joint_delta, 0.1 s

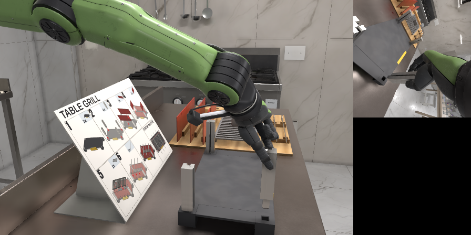R joints -46 88 37 42 56, 297 -802 1045, 12 -47 -87, 95 30 -3, 21, tips 17 26 124, 24 63 125, 6 62 125, -10 43 56. Torso joints 824. Base. Camera -291 -946 1318, 81 50 -30, 52 -85 -2

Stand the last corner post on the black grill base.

R500501497504501485t502520494i499492497m500489496r500499500 T496 B500500500
